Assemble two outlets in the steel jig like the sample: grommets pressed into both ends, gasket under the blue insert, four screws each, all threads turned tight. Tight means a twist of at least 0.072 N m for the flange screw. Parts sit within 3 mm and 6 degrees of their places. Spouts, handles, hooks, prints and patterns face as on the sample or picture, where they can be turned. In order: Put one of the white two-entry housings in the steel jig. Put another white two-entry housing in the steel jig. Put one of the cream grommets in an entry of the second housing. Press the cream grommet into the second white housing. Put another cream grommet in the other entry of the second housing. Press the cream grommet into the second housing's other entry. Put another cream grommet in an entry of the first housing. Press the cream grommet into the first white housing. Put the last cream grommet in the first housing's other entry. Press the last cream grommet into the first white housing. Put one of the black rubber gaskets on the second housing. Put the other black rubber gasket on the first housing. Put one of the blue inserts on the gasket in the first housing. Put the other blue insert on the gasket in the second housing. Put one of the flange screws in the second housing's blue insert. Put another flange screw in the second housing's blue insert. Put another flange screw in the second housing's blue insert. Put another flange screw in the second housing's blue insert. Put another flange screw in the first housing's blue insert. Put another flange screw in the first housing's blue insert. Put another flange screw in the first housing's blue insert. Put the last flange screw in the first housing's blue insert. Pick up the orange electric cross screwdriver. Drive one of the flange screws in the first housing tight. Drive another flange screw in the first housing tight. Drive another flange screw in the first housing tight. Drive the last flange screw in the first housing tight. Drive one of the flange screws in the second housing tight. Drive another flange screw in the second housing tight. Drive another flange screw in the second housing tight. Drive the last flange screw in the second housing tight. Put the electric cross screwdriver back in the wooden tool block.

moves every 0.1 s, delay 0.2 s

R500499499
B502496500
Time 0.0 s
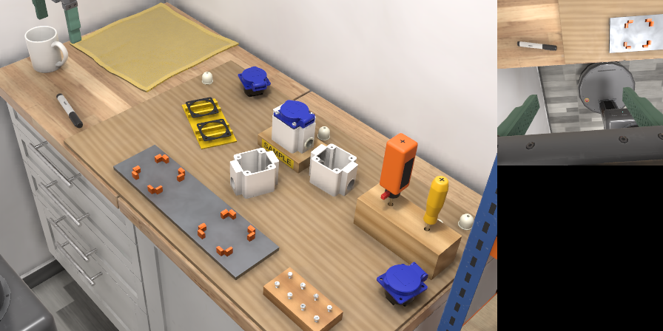C542 R413667538500600500569500427110e383591452

B507487498
B514474497
R504500498 B521462496
B526453495
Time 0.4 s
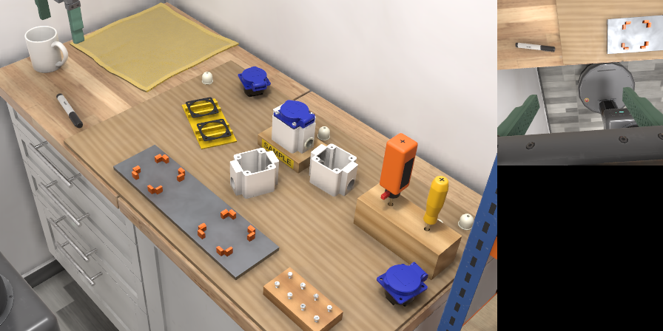C542 R416667536500600500568499427110e385591451

B529448494
B529447494
B528450494
B524456495
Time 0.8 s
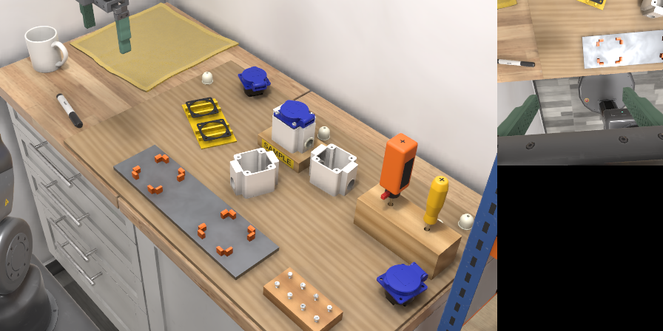C542 R441667528500600500567500426110e406591444

B519465496
B513477497
B506490498
hold
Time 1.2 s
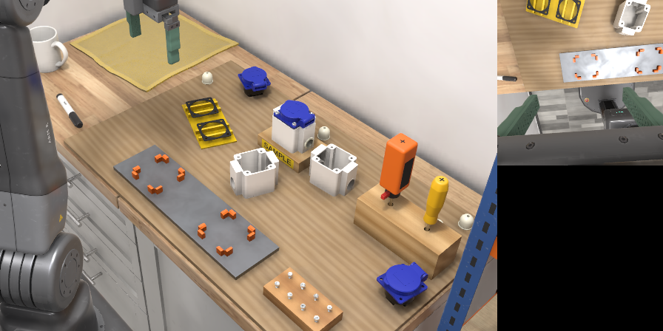C542 R462667521500600500566500425110e427591437

hold
hold
hold
hold
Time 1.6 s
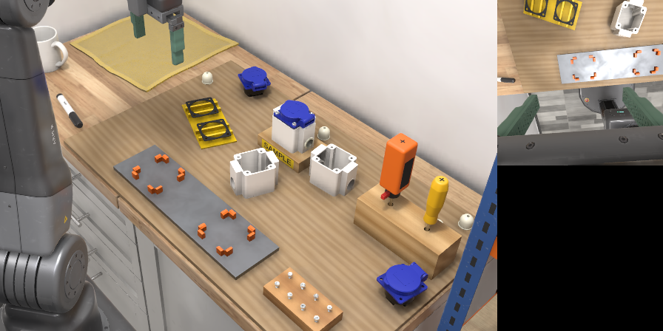C542 R462667521500600500566500425110e430591436

hold
hold
R511505498500505500478
R524512497500512500500
R536519496500518500500
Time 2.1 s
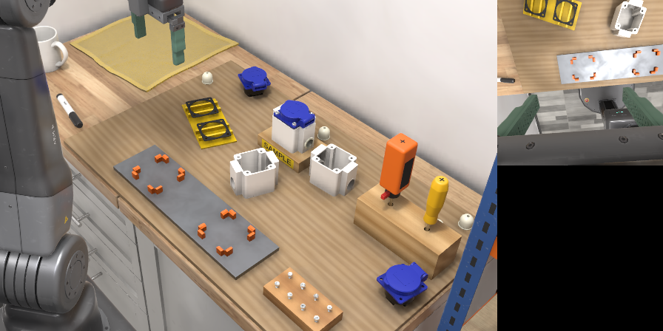C542 R463667521500600500566500425110e430591436

R544523496500521500500
R548525495500523500500
R549525495500524499500
R548525495500524499500
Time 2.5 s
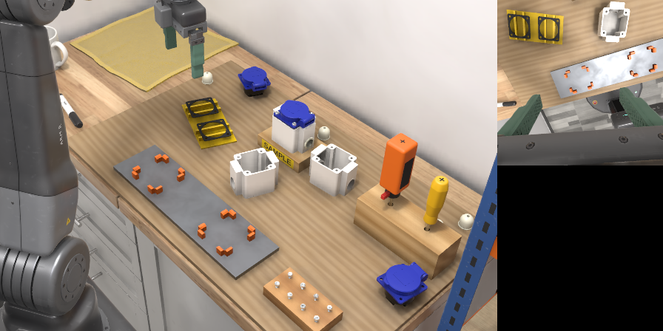C542 R476674519500600500547500412091e434592441

R548525495500524499500
R548525495500524500500
R548524495500523500500
R548524495501523499500
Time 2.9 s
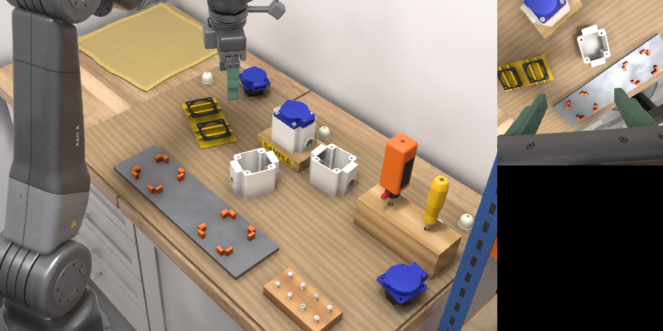C542 R497686518500600500513500401088e444596449

R547525495500524499500
R547524495500524499500
R547525495500523499500
R547524495500523499500
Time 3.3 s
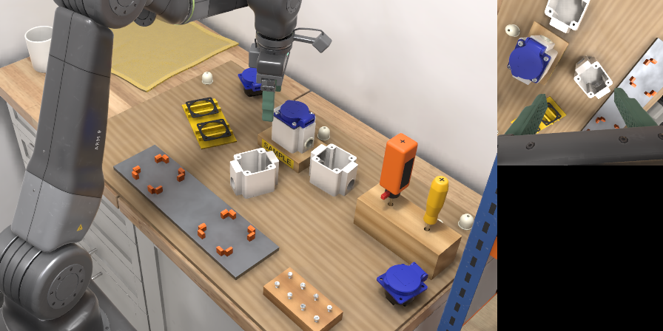C542 R518696516499600500478500403088e456602457

R546525495500523500500
R542528496501521500500
R535532496501518499500
R521531497500511499500
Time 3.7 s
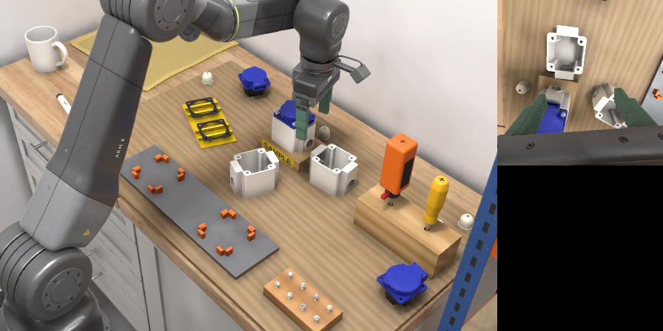C542 R538707514499600499446499416088e471611464

R509526499500505499500
R501515500
hold
hold
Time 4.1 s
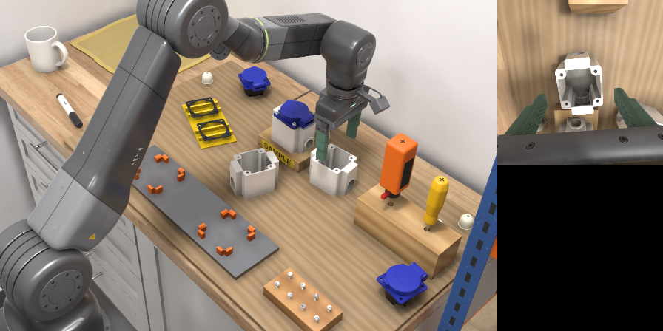C542 R549719513499600500432499427088e480619468

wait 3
R499499499
R498498499
hold
hold
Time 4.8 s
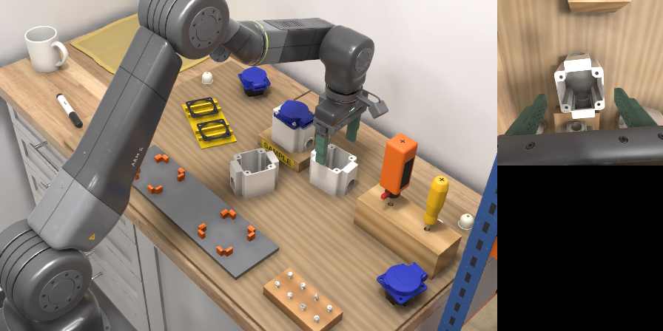C542 R549722513500600500431500427088e480620468

hold
R499508499500499500500
R499516499500498500500
R499523500500498500500
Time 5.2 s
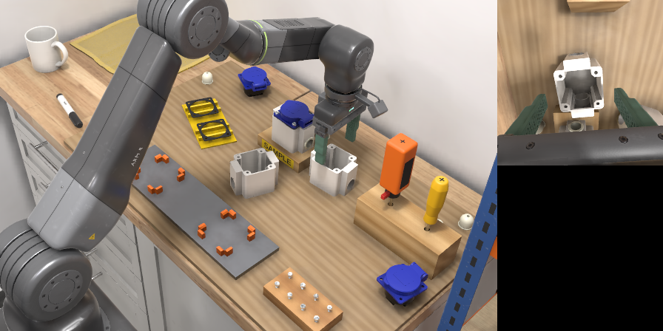C542 R548722513500600500431500427088e480620468

R499525500
R499523499
R499517499
R499508499
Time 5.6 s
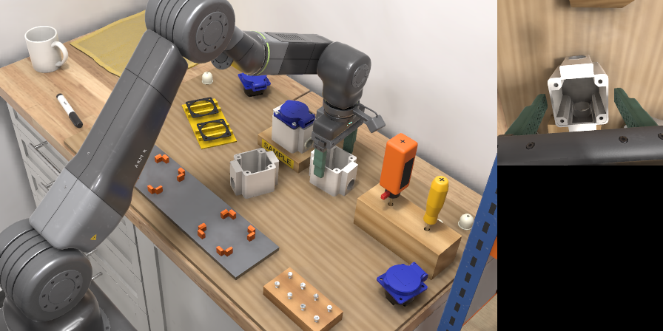C542 R548730513500600500433500426088e482623470

hold
hold
R500499500500500500460
R500499500500500500460
R499500499500500500460
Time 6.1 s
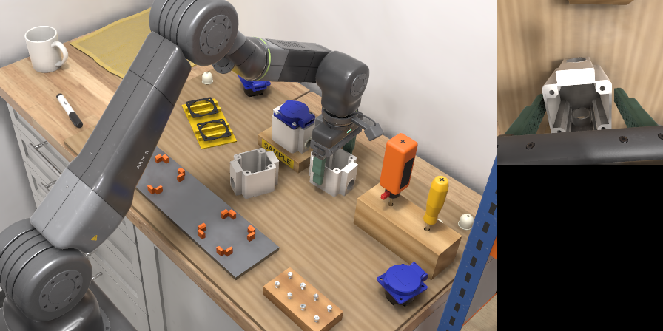C542 R548735513500600500433500426088e483625472

hold
R499499499500500500460
R500499500500500500490
R500499500500500500490
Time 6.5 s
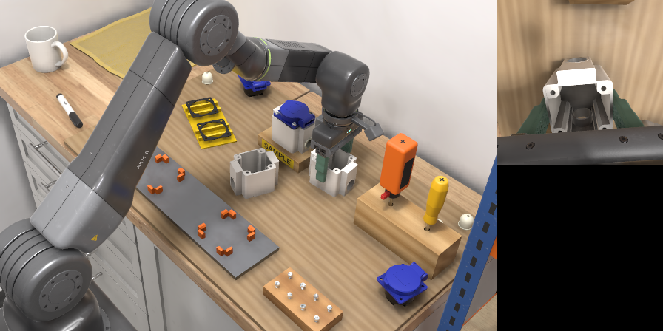C542 R548735513500600500433500426068e483625472

R499499499500500500490
hold
hold
hold
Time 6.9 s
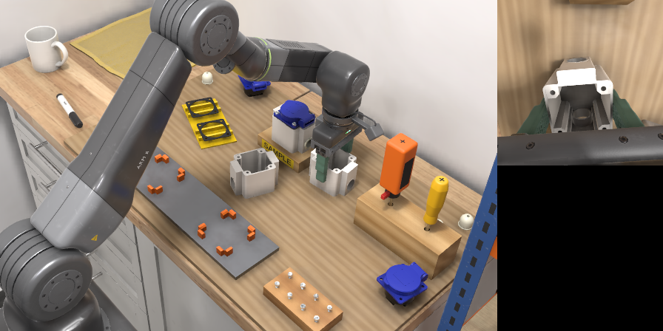C542 R548735513500600500433500426069e483625472

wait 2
R499486499
R497473498
R491461493
R483457487500501500500
R473462479500502500500
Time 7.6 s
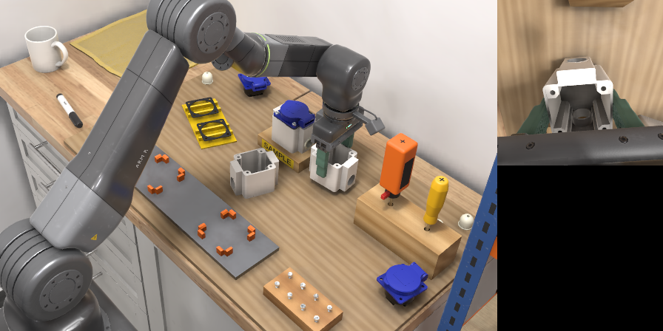C542 R548730513500600500433500426069e482622470

R465474472500502500500
R459487468500502500500
R457496467500502500500
R457500467500502500500
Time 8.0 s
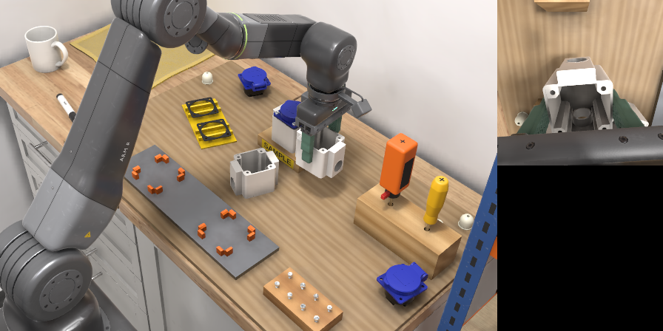C542 R538715505500600500432500427069e471610460

R457500467500502501500
R456500466499503501500
R457501466
R458501467500502500500
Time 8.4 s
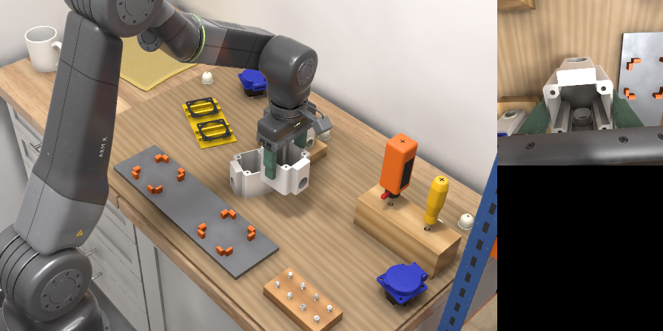C542 R519715491500600501429501429069e458600449

R460502469500502500500
R466508474500502500500
R474515480500502501500
R485521489
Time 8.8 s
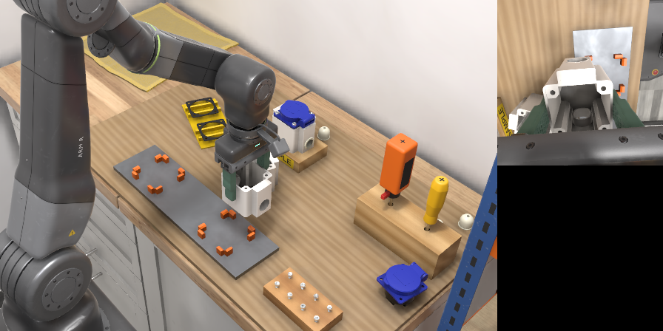C542 R504715479500600500427500431069e446593438

R494522496
R499515499
hold
hold
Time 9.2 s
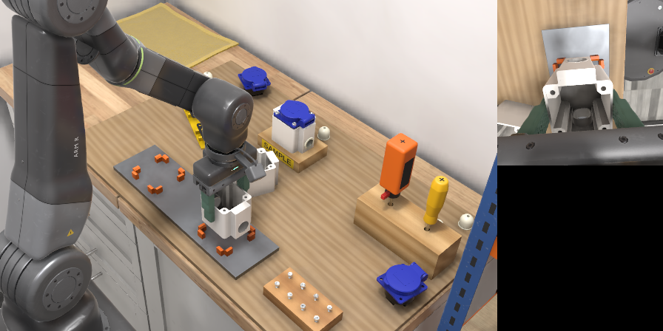C542 R494722472500600500426500433069e446593439

hold
R499507500
R499515500500500499500
R499517500
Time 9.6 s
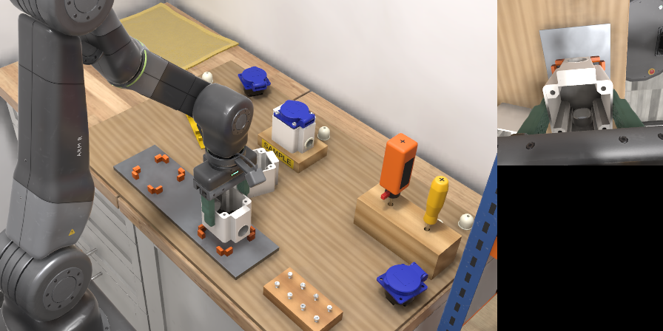C542 R494725472500600500426500433069e447594440

R500513500
R500508499
R500503499500500500516
hold
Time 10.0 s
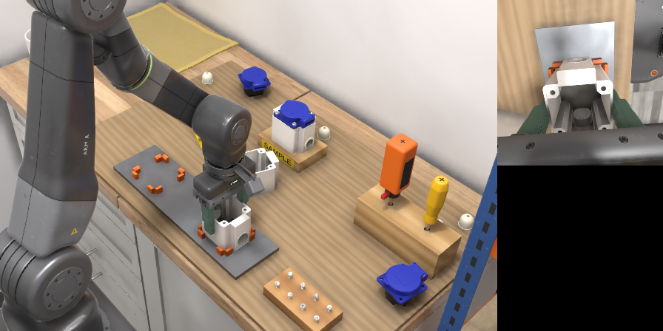C542 R494731472500600500426500433069e450596444

hold
hold
hold
R499500500
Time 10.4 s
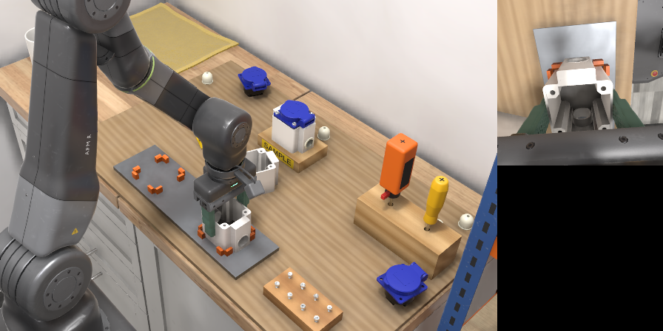C542 R494732472500600500426500433072e451596445

hold
hold
hold
R500486499
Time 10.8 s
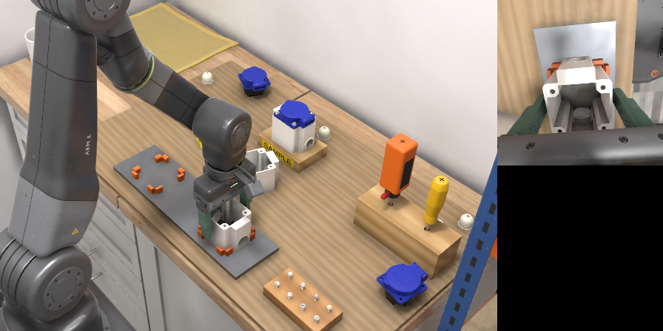C542 R494732472500600500426500433085e451596445

R500471500500499500504
R501460503500496500500
R502459509500491500500
R506471519500482500500
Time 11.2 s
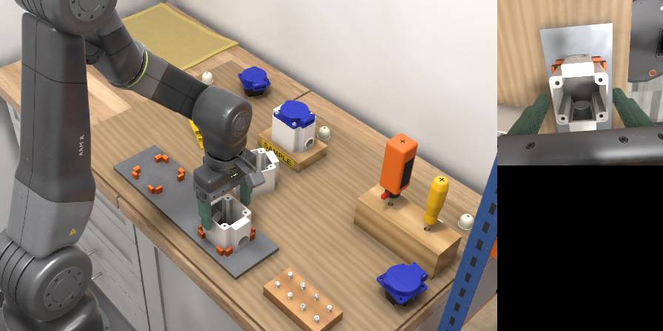C542 R494727472500600500426500432085e448594441

R510486528500474500500
R512496534500470500500
R511498534500469500500
R511498533500469500500
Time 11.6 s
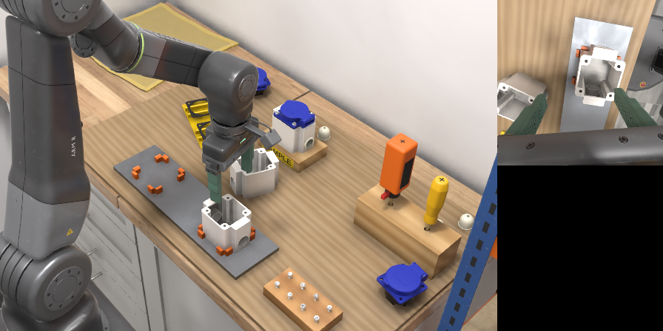C542 R497714481500600500450500414089e444593437

R511497533500469500500
R512497533500469500500
R511499532500470500500
R511503532500470500500
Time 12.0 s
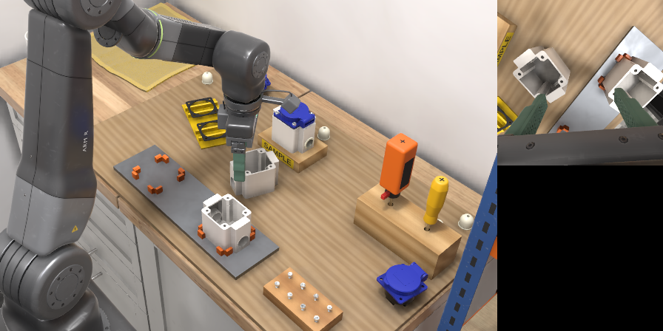C542 R502713494500600500488500401089e448596447

R510509529501472500500
R506518519501482500500
R502523508500492500500
R500516501
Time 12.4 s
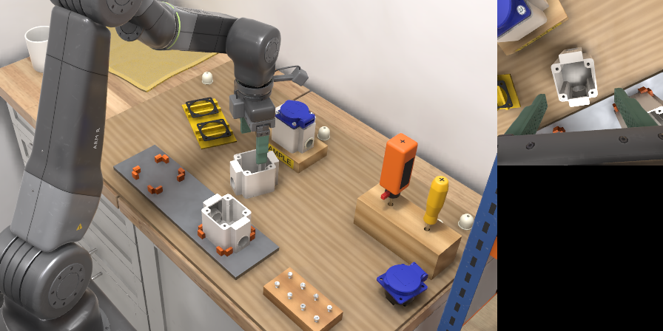C542 R507715508500600500531500405089e453601456

hold
hold
hold
R500507499
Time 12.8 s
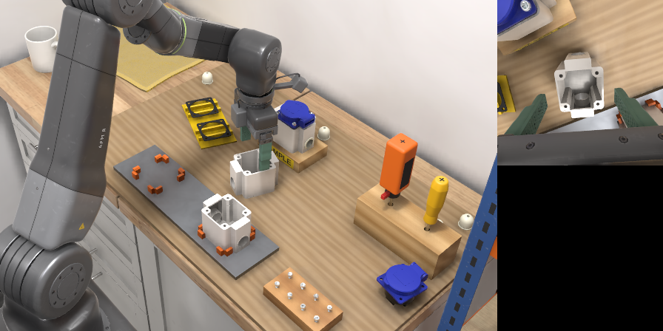C542 R507721510500600499538499407089e456604461

R500516499501500500500
R499524499
R499526499
R499522499
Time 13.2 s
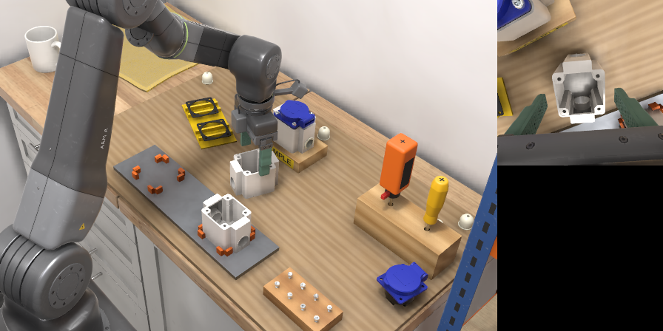C542 R508726510500600500538500407089e457605462

R500516499
R500508499
hold
hold
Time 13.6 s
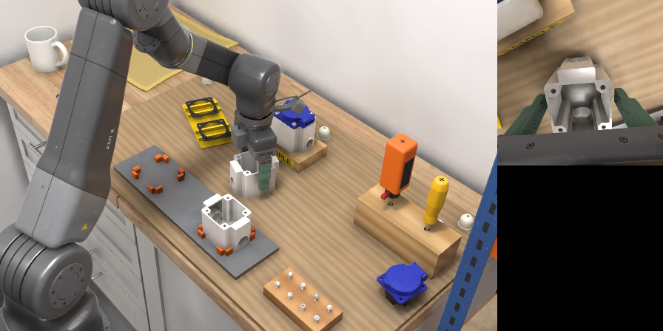C542 R507735510500600500538500407089e460609467

R499499499500500500460
R499499499500500500460
R500499499500500500460
hold
R500500499500500500460
R499500499500500500490
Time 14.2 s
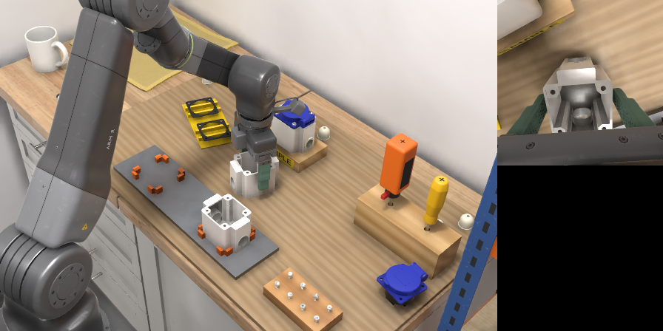C542 R507735510500600500538500407074e460609467

R499500499500500500490
R499500499500500500490
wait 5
R498488499500501500500
R494477500500504500500
R483472500500512500500
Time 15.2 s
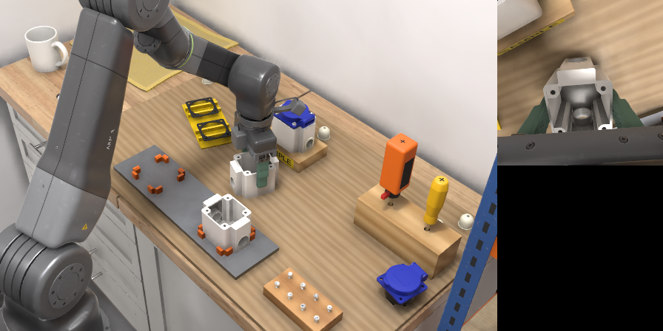C542 R507735510500600500538500407069e460609467

R471476501500520500500
R463482501500525500500
R460487501500527500500
R459490501500529500500
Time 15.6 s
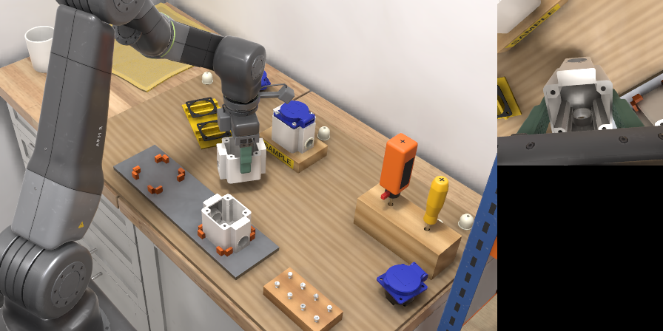C542 R499724511500600500517500401069e454603462

R458491501501529500500
R458491501501529500500
R459490501500529501500
R459490501500529501500
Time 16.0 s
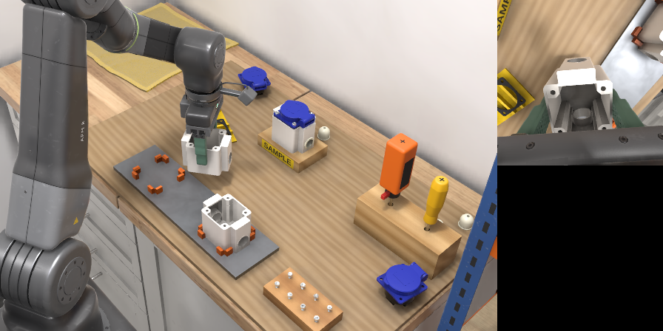C542 R481721512501600500476500403069e443599457

R460492501500529501500
R464499500500526500500
R470508501500521500500
R482517500500513500500
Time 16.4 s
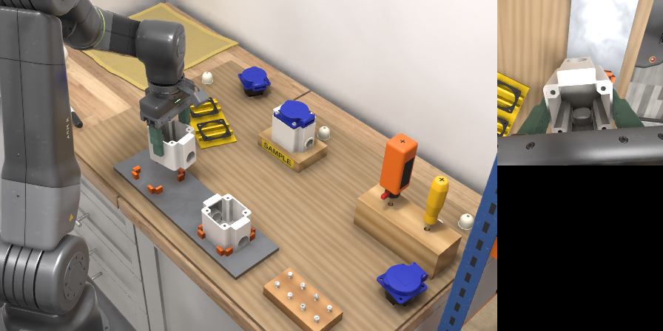C542 R464717512500600500438500422069e435596452

R493520500501506501500
R499514499
R500504499500500500500
hold
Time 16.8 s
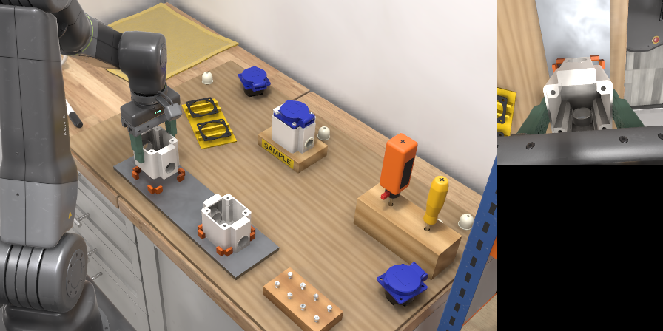C542 R457723513500600500426500433069e432597455

R500499499
hold
hold
R501500499
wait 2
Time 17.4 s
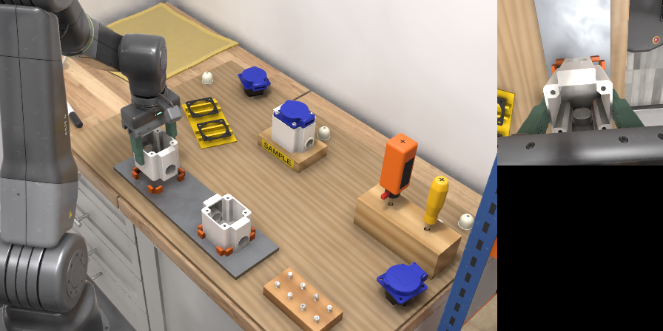C542 R457725513500600500426500433069e432597456

R501499499
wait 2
R500507499
R500515499
R500517499
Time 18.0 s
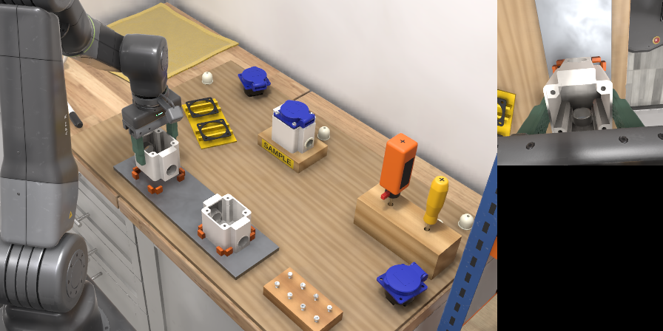C542 R458725513500600500426500433069e432597456

R500513499
R500509498
R500510498500500500516
hold
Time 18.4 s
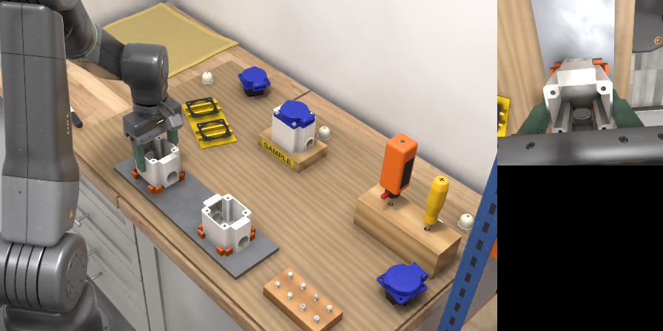C542 R458730513500600500426500433069e433599460

hold
hold
hold
R500498499501500500500
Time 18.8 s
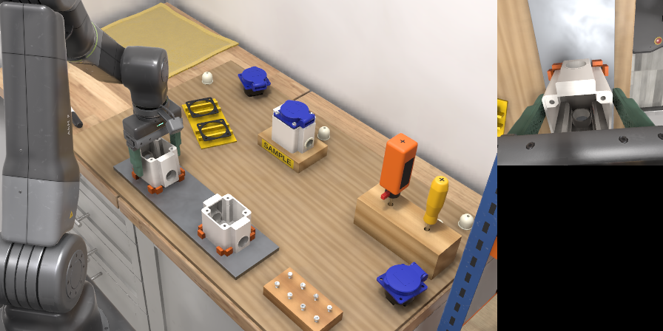C542 R458732513500600499426500433085e433600462

hold
hold
R500499499500500500460
R500500499500500500460
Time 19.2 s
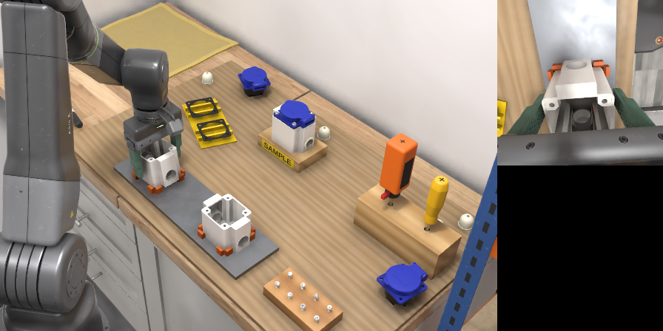C542 R458732513500600500426500433085e433600462

R500500499500500500460
hold
R500499499
R500499499500500500460
R500499499500500500490
R500499499500500500490
R500499499501500500490
hold
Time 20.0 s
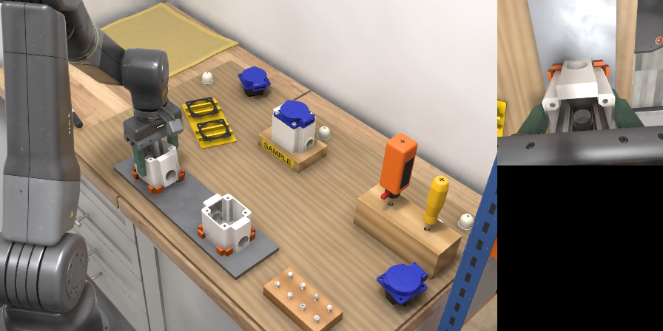C542 R458732513500600500426500433069e433600462

hold
hold
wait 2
R501498499502500503500
R501495498505500506500
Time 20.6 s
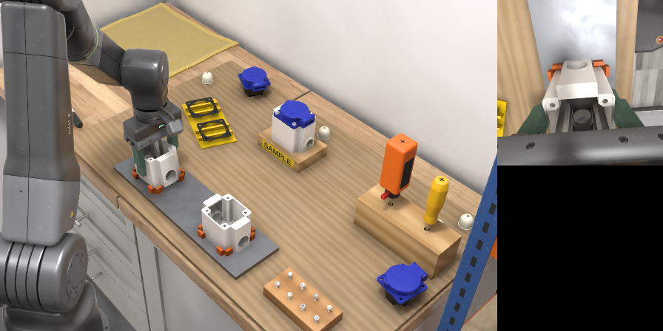C542 R458732513500600501426501433069e433600462

R502494497507500506500
R501494497507500505500
R500496499504500504500
hold
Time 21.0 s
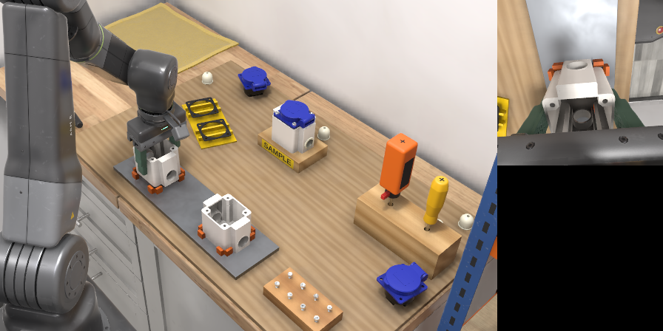C542 R458731512493599508426500433069e435598459

hold
hold
hold
R500503499
R500507499
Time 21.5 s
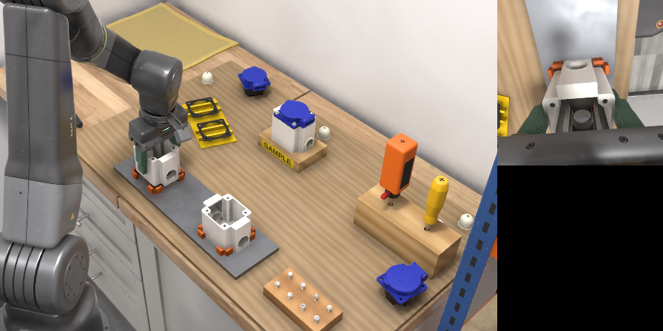C542 R458730512491599510426500433069e436598457

R500508499
R500507499
R500504499
R500502499500500500516
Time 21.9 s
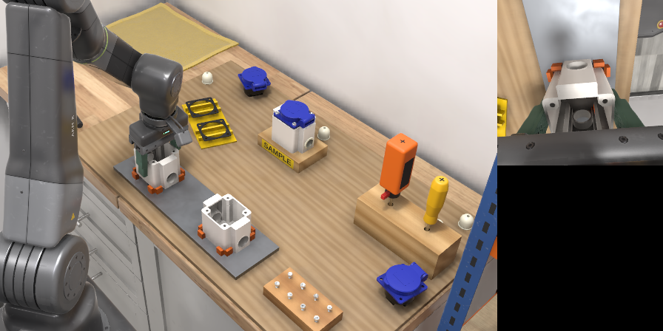C542 R458733512491599510426500433069e436599459

hold
hold
hold
hold
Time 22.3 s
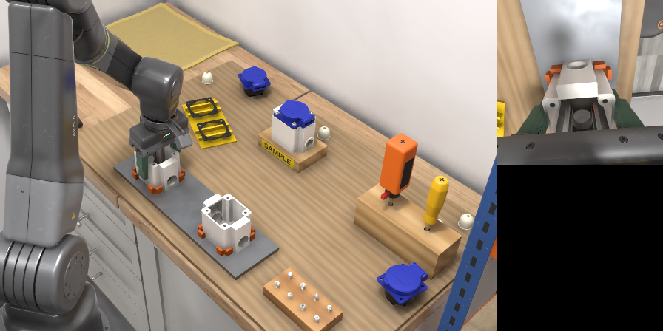C542 R458734512491599510426500433069e437599461

hold
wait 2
R500487499
R500475499
R501466500501499499500
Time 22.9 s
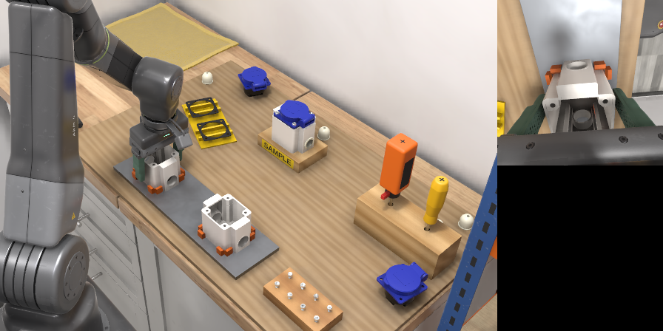C542 R458734512491599510426500433085e437600461

R501464504500497499460
R503471514500492497500
R506483526500487495500
R509494538500482494500
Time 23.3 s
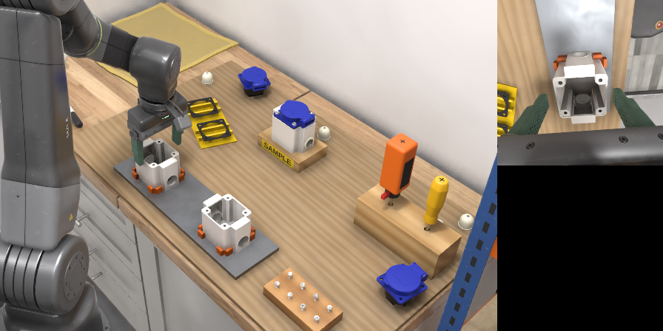C542 R458721513491599510427501432085e434595451

R511500547500478493500
R512503550500476491500
R512502551500475491500
R512502551500475491500
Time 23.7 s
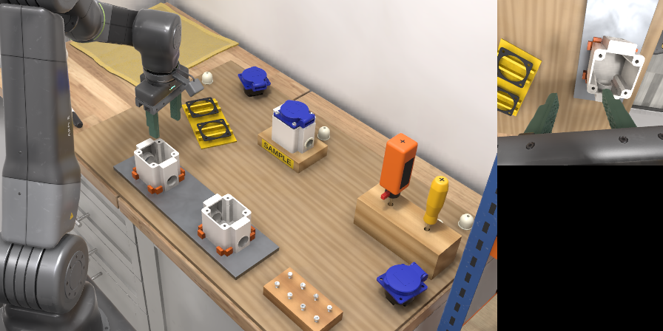C542 R462717528498600508447506415046e434598459

R512502551500475491500
R512502551500475491500
R512501551500475491500
R512501551500475491500
